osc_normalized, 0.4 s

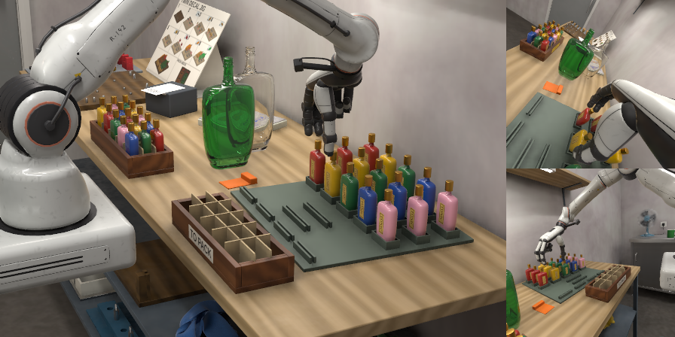R 717 189 157, 1 5 -100, 25 97 5, 97, tips 21 3 177, 33 121 178, 9 120 178, -14 57 94, -30 56 85. Base. Camera -211 -1328 742, 42 84 -35, 89 -45 0

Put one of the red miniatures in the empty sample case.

[0.232, 0.128, 0.025, -0.041, 0.022, -0.071, 0.09, -0.001, 0.079, -0.002, 0.000, -0.095, 0.000, 0.000, -0.096, 0.000, 0.000, 0.000, 0.000, 0.000, 0.000, 0.000, 0.000, 0.000, 0.000]
